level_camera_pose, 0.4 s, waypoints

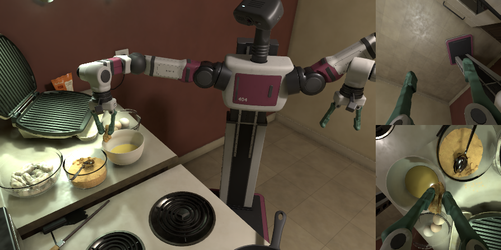R -300 589 874, 0 99 -14, -99 2 12, 18. L 544 541 846, 0 100 0, -99 0 14, 100. Camera 775, 0 54 84, 100 -1 0
R425647468500599486401502512018 L636635462500600500401500514100

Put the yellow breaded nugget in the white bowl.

R434662468507599492401508510017 L636635461
